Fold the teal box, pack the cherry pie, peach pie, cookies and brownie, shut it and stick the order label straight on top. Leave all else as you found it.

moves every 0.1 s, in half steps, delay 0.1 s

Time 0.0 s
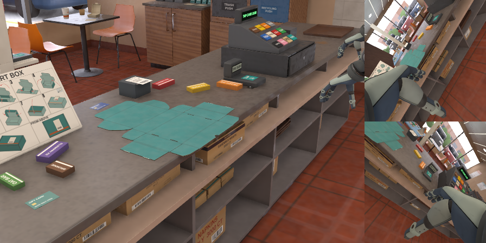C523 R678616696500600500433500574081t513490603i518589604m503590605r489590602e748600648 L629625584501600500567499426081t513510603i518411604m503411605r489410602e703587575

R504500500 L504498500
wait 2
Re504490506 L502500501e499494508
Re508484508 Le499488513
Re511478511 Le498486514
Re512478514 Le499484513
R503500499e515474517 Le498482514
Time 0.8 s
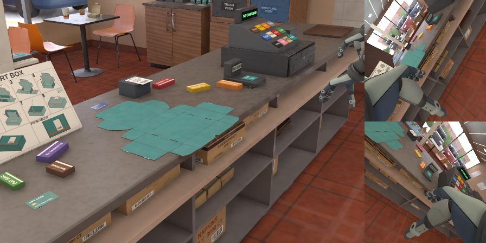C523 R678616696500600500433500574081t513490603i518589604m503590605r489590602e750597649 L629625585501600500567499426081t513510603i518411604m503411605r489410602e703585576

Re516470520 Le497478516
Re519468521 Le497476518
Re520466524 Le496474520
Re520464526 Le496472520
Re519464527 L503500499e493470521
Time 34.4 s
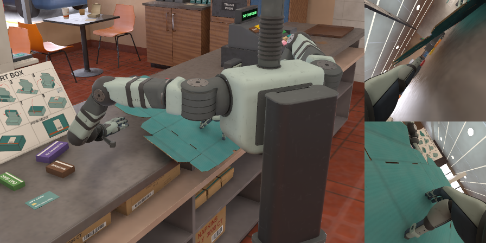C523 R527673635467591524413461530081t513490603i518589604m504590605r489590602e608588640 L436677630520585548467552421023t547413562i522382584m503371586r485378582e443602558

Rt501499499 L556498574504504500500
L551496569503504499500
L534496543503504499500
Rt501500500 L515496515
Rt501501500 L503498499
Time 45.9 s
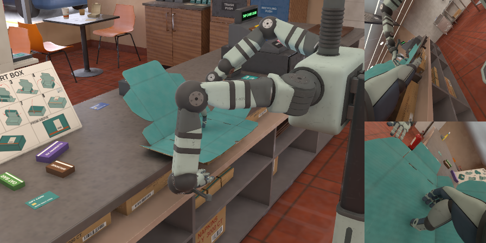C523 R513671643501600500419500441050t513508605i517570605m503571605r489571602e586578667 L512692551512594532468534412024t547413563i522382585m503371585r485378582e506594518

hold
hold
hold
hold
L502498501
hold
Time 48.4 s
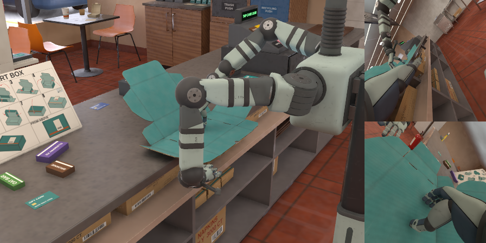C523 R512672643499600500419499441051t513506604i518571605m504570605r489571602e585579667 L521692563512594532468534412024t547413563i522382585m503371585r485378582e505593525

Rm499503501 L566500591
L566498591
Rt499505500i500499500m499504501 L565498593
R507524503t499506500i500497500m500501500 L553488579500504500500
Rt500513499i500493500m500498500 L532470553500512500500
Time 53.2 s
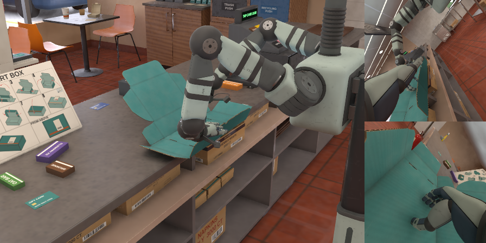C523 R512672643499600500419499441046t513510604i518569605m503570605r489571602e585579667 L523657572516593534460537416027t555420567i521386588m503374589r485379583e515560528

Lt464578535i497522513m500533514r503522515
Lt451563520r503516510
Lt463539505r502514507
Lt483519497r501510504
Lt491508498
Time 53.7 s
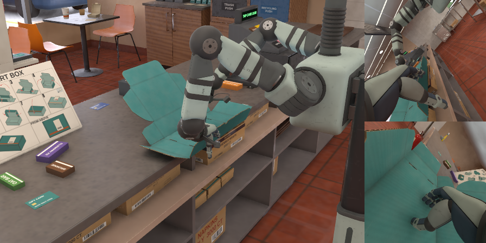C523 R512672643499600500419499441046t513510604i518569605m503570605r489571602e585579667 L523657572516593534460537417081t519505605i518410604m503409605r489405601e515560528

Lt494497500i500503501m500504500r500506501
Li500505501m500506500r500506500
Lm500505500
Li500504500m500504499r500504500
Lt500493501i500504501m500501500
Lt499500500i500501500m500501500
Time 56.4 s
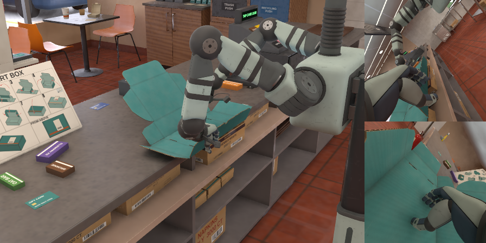C523 R512672643499600500419499441046t513510604i518569605m503570605r489571602e585579667 L523657572516593534460537416032t513481604i518437605m503435605r490434602e515560528

Lt499508501i500497501m500500501
Lt500502501i500501500m500503500r500503500
Lt500499500m500501500r500504500
Lt501486497i500508499m500504499
Lt500500501i500499500m499500500
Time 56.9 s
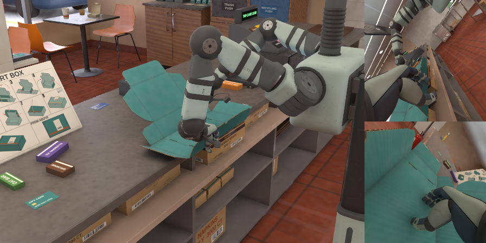C523 R512672643499600500419499441046t513510604i518569605m503570605r489571602e585579667 L523657572516593534460537416028t513480604i518440605m504439605r490438602e515560528

Lt501492498i500505499m500504499r500504500
L502500501500498500500t499505502i500499501m500500501r500501500
Lt500502501i500502501m500504501r500503500
Lt501491498i500504500m500502500
Lt500501500i500501500m500501500
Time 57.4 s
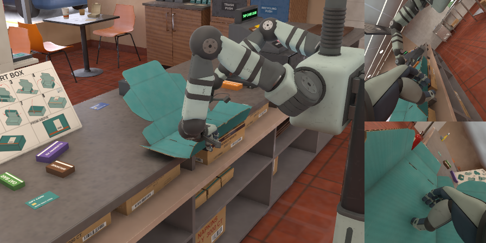C523 R512672643499600500419499441046t513510604i518569605m503570605r489571602e585579667 L523657572516593534460537416021t513476604i518443605m503442605r490442602e515560528

Lm500501500
L498506506t499503501i500502500m500504500r500503500
L494516508503500499500t500497500m500501500
L489526511505500498500t501485495i500508497m500503498r500505500
L486530512505500498500t500499500i500501500m500502500r500502500
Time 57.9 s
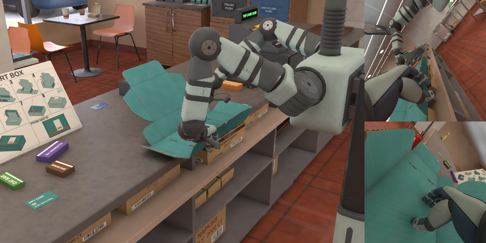C523 R512672643499600500419499441046t513511604i518569605m503570605r489571602e585579667 L523659573516592535460538416015t513474604i518447605m503446605r490446602e514562528

L486530513505500498500t500500501i500502501m500504500r500504500
L486530513505500498500m500503501r500505500
L486530513505500498500t500500501i500503500m500504500r500505500
L486530512505500498500t500497500i500506500m500505500r500505500
L480524522505500498500t500496500m500505500r500505500
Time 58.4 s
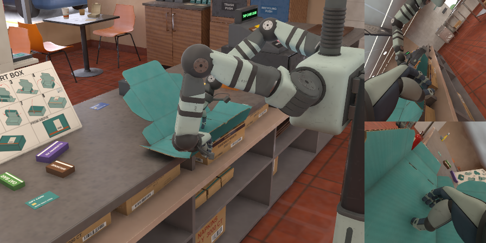C523 R512672643499600500419499441046t513510604i518569605m503570605r489571602e585579667 L519667576518590539461543419008t513470604i518450605m503450605r490452602e509573526

L468516539505500498500t500496500i500505500m500505500r500505500
L456506549t500496500i500505499m500505500
L447496547t500496500i500503500m500504500
L449490548t501491497i499506498m500502499
L457490556t502478490i498514494m501506497
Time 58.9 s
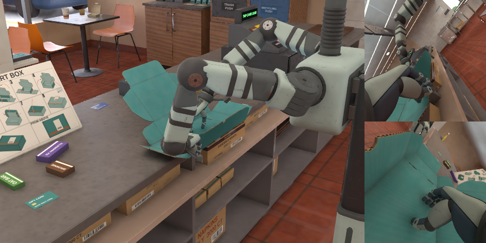C523 R512672643499600500419499441046t513510604i518569605m503570605r489571602e585579667 L510670584520588542462547420000t513466605i518456606m503457605r490458602e507581528

L471492564t503473486i498518492m501507496
L488494569t502483492i498512495m500505498
L505496571t501497499i497502499m500502499
L518496571t500504501i498498500m500501500
L532500563i498498501
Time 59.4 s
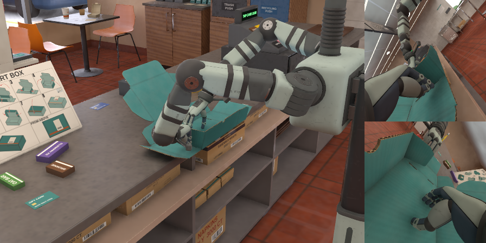C523 R512672643499600500419499441046t513510604i518569605m503569605r489571602e585579667 L503669600520588542462547420000t512458602i520462604m503458605r490458602e506584536

L545504554t500502500m500501500
L556508541
L564510527i501500500
L555508514t500501500
L528504505
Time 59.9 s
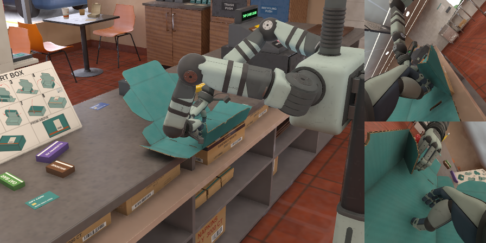C523 R512672643499600500419499441046t513510604i518569605m503570605r489571602e585579667 L515670613520589542462547420000t511461602i519460605m503458605r490458602e507582545

Li501499500m499500500
hold
Lt499502500
Li500499501
hold
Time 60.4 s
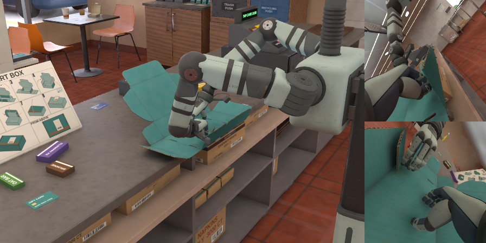C523 R512672643499600500419499441046t513511604i518569605m503570605r489571602e585579667 L519670613520589542462546420000t511460602i520459605m502458605r490458602e507582547

L479498493
L441492480
L415484460500496500500
L410480445500492500500
L413474444500484500500
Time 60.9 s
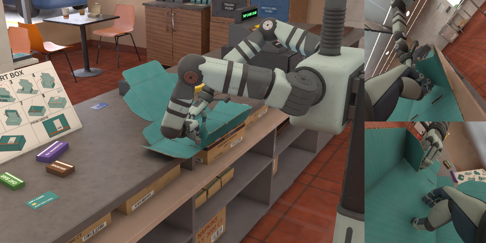C523 R512672643499600500419499441046t513511604i518569605m504570605r489571602e585579667 L508669609519589542463546420000t511461602i520459605m502458605r490458602e506583542

L409468453500476500500
L405466464503470499500
L399474472504466500500
L399486488507466499500
L399494507507466499500t500501500
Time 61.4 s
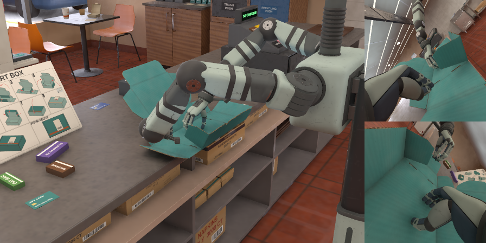C523 R512672643499600500419499441046t513510604i518569605m503570605r489571602e585579667 L483661597510588547481548414000t511461602i520459605m502458605r490458602e506584528

L406500527506468500500
L415506547506470500500
L431512555504476500500
L447518558502482501500m501500500
L470522557499490502500
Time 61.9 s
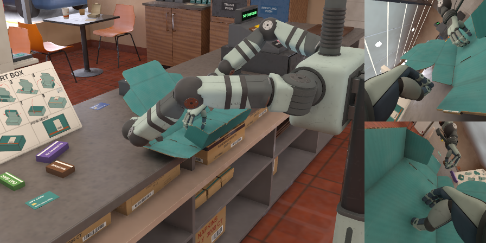C523 R512672643499600500419499441046t513510604i518569605m503569605r489571602e585579667 L459662604498585553505553415000t511461601i520459605m502458605r490458602e504596531

L493526553497494501500
L514528545496500500500
L534526538496506500500
L549522523493510501500
L561516504491514501500
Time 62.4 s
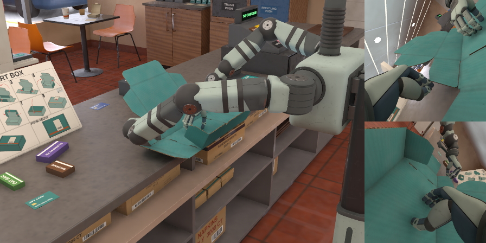C523 R512672643499600500419499441046t513510604i518569605m503569605r489571602e585579667 L458668616496586551507551414000t511461601i520459605m503458605r490458602e505603540

L563502485494520500500
L555484473496524500500
L550474474497526501500
L554472486500526500500
L559478503500524500500
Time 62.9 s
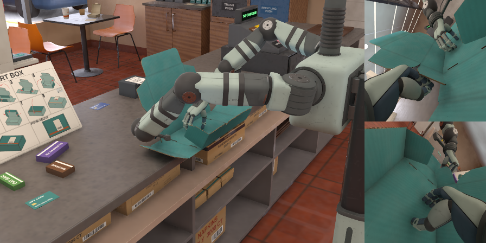C523 R512672643499600500419499441046t513510604i518569605m503569605r489571602e585579667 L472667613504588547491547412000t511461601i520459605m503458605r490458602e505593538

L561482519500522500500
L557490535498522499500
L552498546498520499500
L545508552500520500500
L538518555500520500500
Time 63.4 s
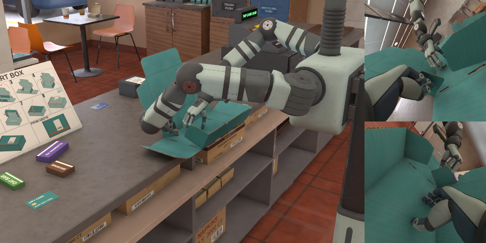C523 R512672643499600500419499441046t513510604i518569605m503570605r489571602e585579667 L487664618513588545474547415000t511461601i520459605m503458605r490458602e506588543

L526526557500516500500
L516532559500508500500
L507528544
L503514523
hold
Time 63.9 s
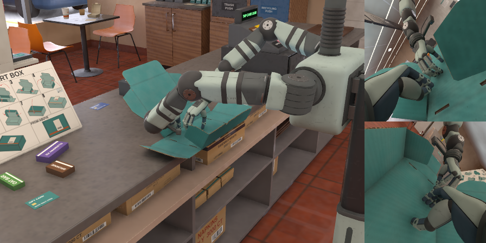C523 R512672643499600500419499441046t513510604i518569605m504570605r489571602e585579667 L493670631519588543465547419000t511461601i520459605m503458605r490459602e507598553

hold
hold
hold
L493484460500496500500t499501500
L482468421500490500500
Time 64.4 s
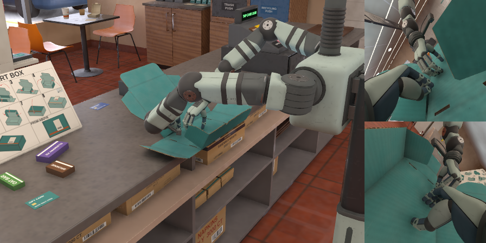C523 R512672643499600500419499441046t513510604i518569605m503570605r489571602e585579667 L493670632518588543465547419000t511461601i520459605m503458605r490459602e507599554

L460472405500478500500t499503501i501498501m500499501r500498500e491450424
L445490414500470500500t499506501i501496501m499497500r500497500
L437504432500474500500t499511502i501491502m499492501r500492500
L443506450500484500500t499507501i500494501m500496500r500497500
L467488456498502499500t500506501i500492501m500495500r500495500
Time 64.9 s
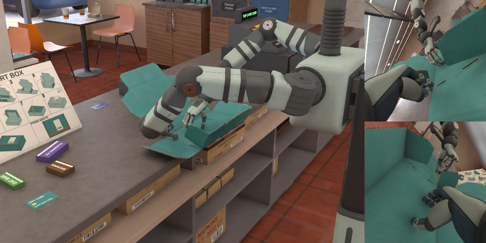C523 R512672643499600500419499441046t513510604i518569605m503570605r489571602e585579667 L482666611510588546480547414000t510466602i520457606m502455606r490455602e505590538

L491466455498518499500t501501501i500495500m501499500r500499500
L503454451500526500500t501504501i500492500m500496500r500495500
L506454450500528500500t501501501i500494500m500499500r500498500
L506454450500528500500t501504501i499492500m500496500r500495500
L505456452500526500500t501500500i499499499m500499500r500499500
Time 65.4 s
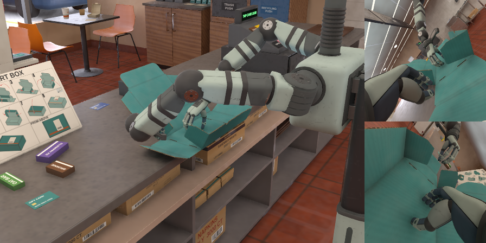C523 R512672643499600500419499441046t513510604i518569605m503570605r489571602e585579667 L478658598516588544469547417011t511473604i520450607m503450606r490449602e505590530

L498476449503522499500t501503500i499497499m501496500r500496500
L490502448506518496500t501505500i499496498m501494499r500494500
L480536450507510494500t501509500i499491499m500491499r500491500e507600464
L476560459509502493500t501511501i499489500m500489500r500489500e512598471
L486568477511500494500t500512500i500488500m500489500r500489500e514586487
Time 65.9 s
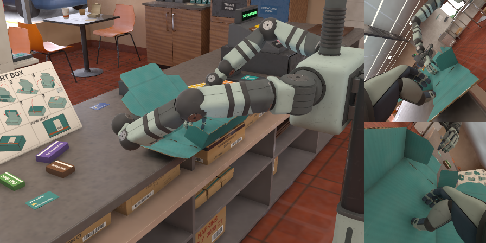C523 R512672643499600500419499441046t513510604i518569605m503570605r489571602e585579667 L476656585525586544456551426022t512478604i518443605m504443605r490442602e505603521

L498564495509500493500t500501500i500501500m500500501r500501500
L509542515506500496500t500500499i500501500m500501500r500501500
L519518527t500499500i500502500m500501500r500501500
L522502531
L522494531t500499500i500502500m500502500r500502500
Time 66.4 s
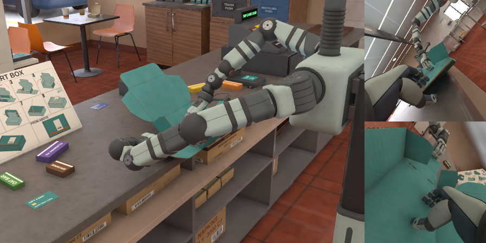C523 R512672643499600500419499441046t513510604i518569605m503569605r489571602e586579667 L476669584529582550459557429035t513485604i518437605m503437605r490437602e508618521

L518488525t500497500i500502500m500501500
L514482519t501491499i500505499m500503499r500505500
L512482514497500501500t500498500i500502500m500502500r500502500
L511486509495500502500t500501500i500504500m500505500r500504500
L511490509494500504500r500504500
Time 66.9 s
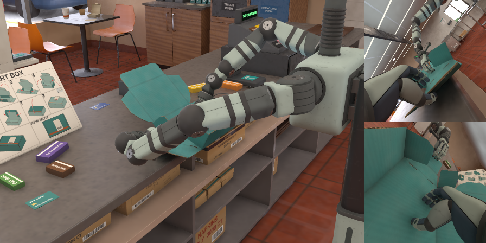C523 R512672643499600500419499441046t513510604i518569605m503569605r489571602e585579667 L480666589529582549458557429028t513480604i518441605m503439605r490440602e506611522

L510494507493500506500i500504500m500505500r500504500
L510494507493500506500t500495500i500501500m500499500r500504500
L511494505492500503500t501487498i500504499m500501499
L507496503495500502500t502479495i500507497m500502498
Lt502481494i500508497m500504498
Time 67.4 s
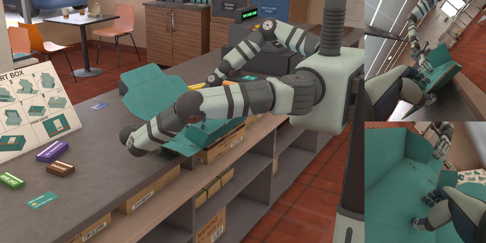C523 R512672643499600500419499441046t513510604i518569605m503569605r489571602e586579667 L482664590525586544456551426024t513480604i518444605m503442605r490445602e505602523

Lt501484495i499509498m500506499r500501500
Lt501493498i500504500m500504500r500503500
Li500503500m500503500r500504500
Lt501494498i500505499m500502500
Lt501491497i500507498m500504500r500503500
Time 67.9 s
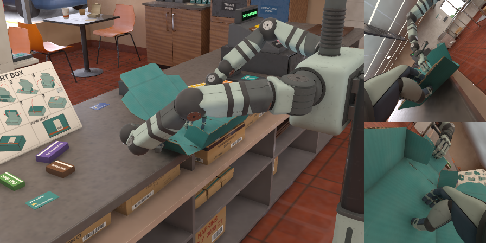C523 R512672643499600500419499441046t513510604i518569605m503569605r489571602e586579667 L482664590525587543456550425002t514464601i518452603m503449603r490448602e505601523

Lr500503500
Lt501490496i499507497m500504499r500504500
Lt501489496i499508498m500504499r500503499
Lr500504498
Lt501488495
L503500503t502486494i500509497r500503499
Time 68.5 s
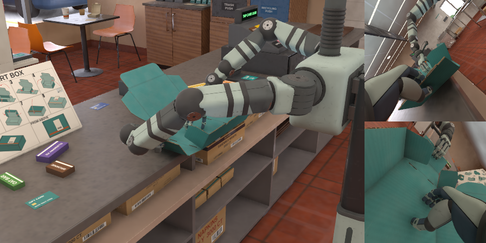C523 R512672643499600500419499441046t513510604i518569605m503569605r489571602e586579667 L482664590525587543456550425000t513465602i517454604m503452604r489451602e505601523

Lm500504499r500501500
hold
Lt502485494i499509496r501502499
hold
Li499510496
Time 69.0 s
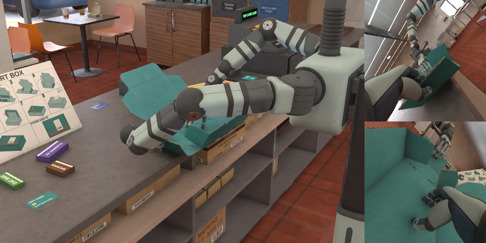C523 R512672643499600500419499441046t513510604i518569605m503569605r489571602e586579667 L482664590525587543456550425000t513465602i518454604m503452604r490452602e505601523

L506488507497500501500
L510462513492500503500
L515444521486500507500
L521440528480500511500t502484493r500501500
L525446534476500516500
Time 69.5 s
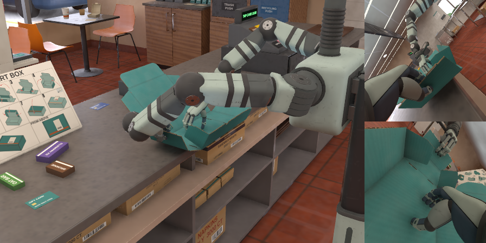C523 R512672643499600500419499441046t513510604i518568605m503569605r489571602e586579667 L484657593522590537454543422000t513464602i517454605m503452605r490451602e505590525

L527456538471500518500i499511495m501505498
L529464540469500517500
L530468541469500517500
L531472544468498519500
L533476546468498519500
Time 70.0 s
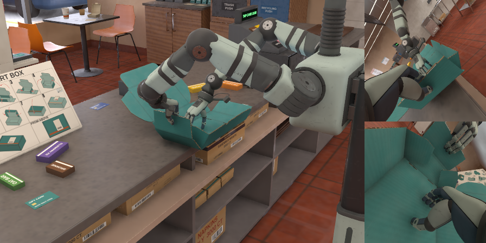C523 R512672643499600500419499441046t513510604i518569605m503570605r489571602e585579667 L491647602507599512450514415000t513464602i516454605m504452605r490451603e513564541

L534482549468500519500
L534488549468500519500
L531492546471500516500
L526496537479500513500
L511500515491500505500
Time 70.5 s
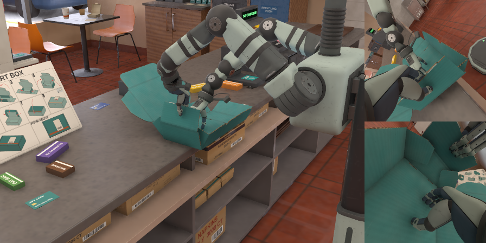C523 R512672643499600500419499441046t513511604i518569605m503570605r489571602e585579667 L498644612491598485450482415000t513464602i516454605m504452605r490451603e528552560

L489500485511500494500
L471502460526500485500
L465506450532500481500
L466512451532500481500t503484492i500512495
L469516456532500481500
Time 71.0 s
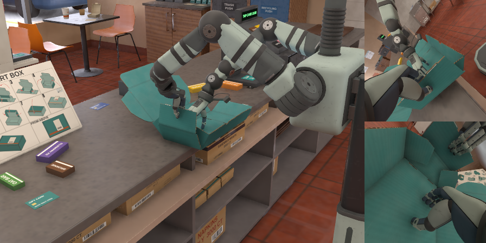C523 R512672643499600500419499441046t513510604i518569605m503569605r489571602e585579667 L494645606500600500449500414000t513464602i516454605m504452605r490451603e522554553

L474514463524500484500
L486508481512500492500
L497500497
hold
hold
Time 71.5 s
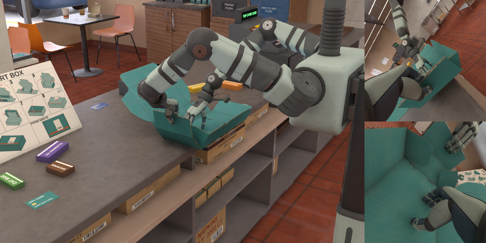C523 R512672643499600500419499441046t513510604i518569605m503570605r489571602e586579667 L490647601508599514450517415000t513464602i516454605m504452605r490451603e514563541

hold
L496504494506500496500t502488495i501509497m500504499r500501500
L490506487511500494500t501497499i500503499m500501500r500501500
L486494481509498495500t500501500i499500500m500499500r500499500
L487470484505498498500t500499500i499500500m500500499r500501500
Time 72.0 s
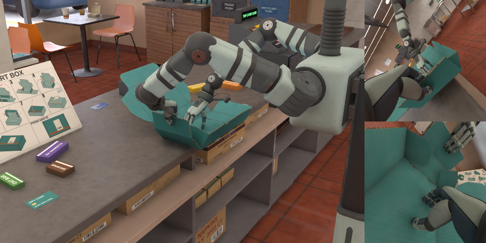C523 R512672643499600500419499441046t513510604i518569605m503570605r489571602e585579667 L489648599511598519450522416000t513465603i517453605m504452606r490450603e512566538

L488432488500500500500t500499499r500499500
L493408497492500503500
L509416519484492506500t500501499i500498499m500498500r500497500
R509516504t500505500i500498500m500495500r500491500 L531440546479482509500t500508501i501493500m500494500r500494499
R510480502t501519498i500490499m500491499 L545472567474470511500t499513502i501489500m500490500r500492499
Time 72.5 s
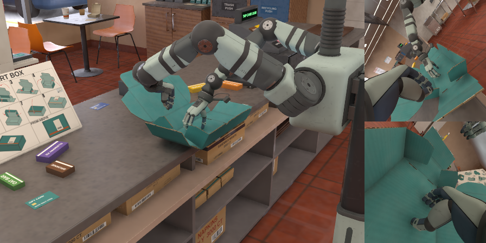C523 R512672643499600500419499441046t513510604i518568605m503569605r489571602e586579667 L487631599508599514454516413002t513466602i516452605m504451605r490448603e517558535

R516438504t502534491i500481497m500487498 L554498577473466512500t499506502i501497501m500498501r500499499
R533418518497498503500t504541484i499475494m500485497r500496500 L558526579483476508500t500506501i501497500m500497500r500499500
R562430533494496508500t503529486i499481494m500487497r500494500 L556542578t500503500i501499500m500499500r500499500
R581448545491494511500t498482507i500507503m500503502r500497500 L552552578t500507500i501494500m500494500r500495500
R587458552491494511500t498480509i501505503m500504503r500495500 L549556579t500509500i500491500m500492500r500492500
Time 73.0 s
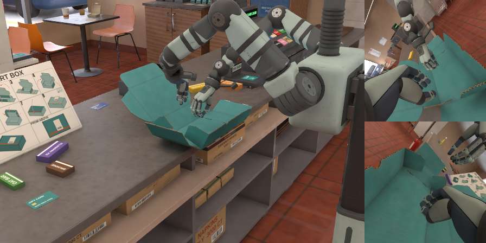C523 R521657648496600497420495440000t514545595i517550602m503551602r489559602e595568671 L500635618500600500470500404020t513476604i518445605m503444605r490443602e530546553

R590462555491494511500t498485508i501503503m500502503r500494500 L545558578t500511500i500489500m500490500r500490500
R590464553491496511500t499497503i500498501e605492549 L542562574t500512500i500489500m500489500r500489500
R596472545487496514500i500496500m500496500r500494500e611504545 L534574562
R602482537485494515500t500504500i500495500m500495500r500494500e612514539 L526586550
R607492530485494515500t500505500i500495500r500494500 L520590541
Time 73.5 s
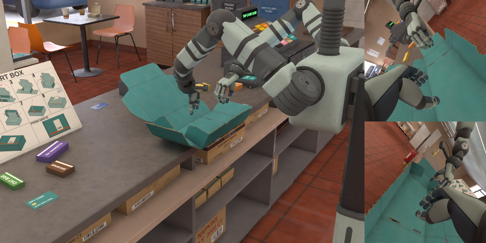C523 R544649661485598487425480437011t512529605i518552605m503553605r489552602e622564684 L510653638500600499470500405048t512491604i518430605m503430605r490430602e529556569

R606496525485494515500i500495500m500495500r500494500 L512586533
R604508516485494515500t500504500i500494500m500495500r500494500 L507578518
R600518505487492516500t500504500i500494500m500495500r500495500 L503564503
R593536490487492514500t500504500i500495500m500495500 L500538496
R583548479488494512500m500495500
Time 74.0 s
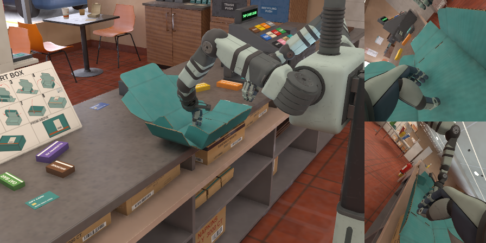C523 R571651666471592473433461437000t512535605i518545606m503546605r489543603e652571689 L513673644500600499470500405050t512492604i518430605m503429605r490429602e526572579

R552536481492496508500t501512496i499491497m500497499
R519514491497498501500t503523490i498485494m500494497
Rt502513495i499492497m500497498
R499498497t501504499i499497499m500499500
Rt501498501i498502501m501500501
